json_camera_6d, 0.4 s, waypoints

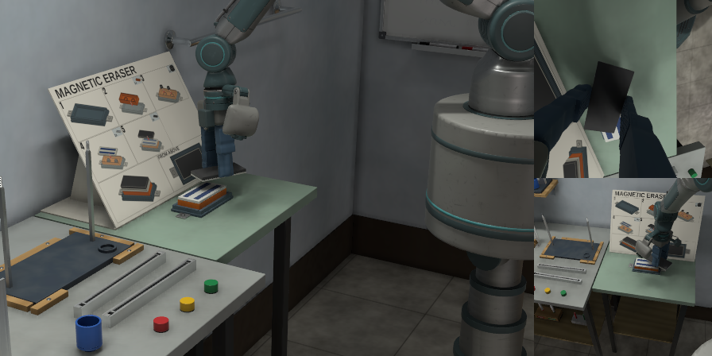R -90 -16 1881, 6 97 23, 55 16 -82, 49. Camera 691, 2 -94 -34
{"arm": {"position": [-0.090, -0.016, 1.881], "rotation": [0.832, -0.172, 0.528, 0.552, 0.157, -0.819], "gripper": 0.049}}

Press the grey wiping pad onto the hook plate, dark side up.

{"arm": {"position": [-0.116, 0.001, 1.847], "rotation": [0.526, -0.272, 0.806, 0.845, 0.059, -0.532], "gripper": 0.041}}
